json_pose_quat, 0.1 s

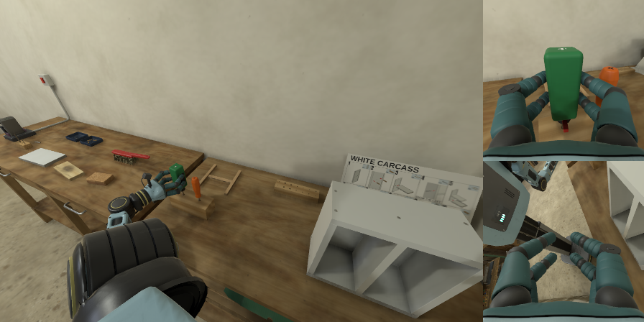R 432 -132 372, -52 62 -59, 83 22 -50, 20, tips 18 -18 131, 19 18 131, -19 18 131, -19 -18 131. L 277 681 174, 98 19 -2, 19 -98 -2, 35, tips 19 24 129, 19 -27 131, -19 -26 131, -19 25 131. Base. Head 50 35. Camera 109 69 668, 52 63 -58, 77 -64 0
{"right": {"position": [0.432, -0.132, 0.372], "rotation": [0.452, -0.621, -0.638, -0.046], "gripper": 0.020, "thumb": [0.018, -0.018, 0.131], "index": [0.019, 0.018, 0.131], "middle": [-0.019, 0.018, 0.131], "ring": [-0.019, -0.018, 0.131]}, "left": {"position": [0.277, 0.681, 0.174], "rotation": [0.077, -0.713, -0.061, -0.694], "gripper": 0.035, "thumb": [0.019, 0.024, 0.129], "index": [0.019, -0.027, 0.131], "middle": [-0.019, -0.026, 0.131], "ring": [-0.019, 0.025, 0.131]}, "base": [0.000, 0.000, 0.000], "head": [0.875, 0.615]}

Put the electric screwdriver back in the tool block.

{"right": {"position": [0.431, -0.132, 0.372], "gripper": 0.019, "thumb": [0.018, -0.018, 0.132]}, "left": {"position": [0.277, 0.680, 0.171], "rotation": [0.076, -0.714, -0.062, -0.693], "gripper": 0.020, "thumb": [0.019, -0.016, 0.105], "index": [0.018, 0.030, 0.084], "middle": [-0.020, 0.030, 0.083], "ring": [-0.020, -0.030, 0.085]}, "head": [0.872, 0.614]}
